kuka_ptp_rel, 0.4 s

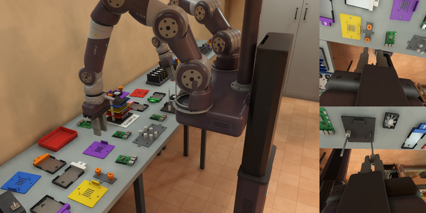R joints 22 45 22 81 -15 50 -25, 404 -374 1028, -33 -8 -94, 25 -97 0, 13. L joints 17 25 24 110 0 22 -17, 387 289 1066, 0 0 -100, 0 -100 0, 24. Torso joints 884. Base. Camera -220 915 1604, 43 -77 -47, -88 -47 -4

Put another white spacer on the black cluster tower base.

R: PTP_REL {A1 0.52, A2 -1.14, A3 1.26, A4 1.91, A5 -1.10, A6 -2.15, A7 -0.28}
R: GRIP(0.4)
